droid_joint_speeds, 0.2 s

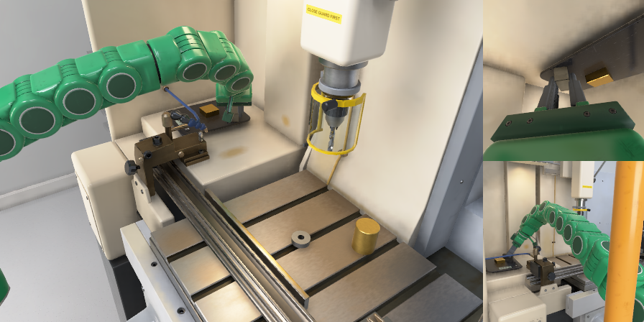R joints -52 22 8 4 25 28 -67, 619 687 85, -13 56 -82, -97 -23 0, 24. Camera 865 -332 622, -18 81 -56, 98 21 0

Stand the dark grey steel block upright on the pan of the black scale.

[0.00, 0.00, 0.00, 0.00, 0.00, 0.00, 0.01, 0.54]
